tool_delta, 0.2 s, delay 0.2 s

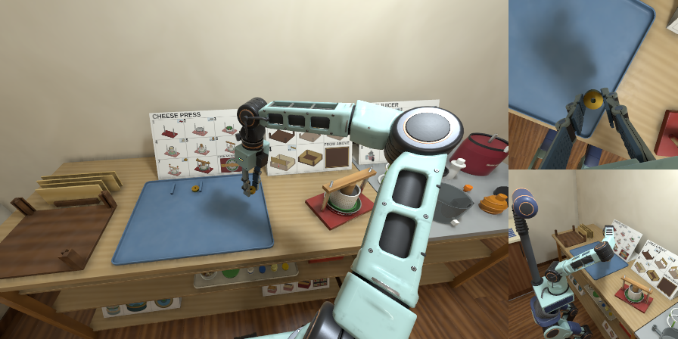R -10 499 505, -3 100 2, 68 0 73, 31. Base. Head -7 40. Camera 632, 0 64 77, 100 0 0

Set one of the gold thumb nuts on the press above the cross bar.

R440570455498501464490
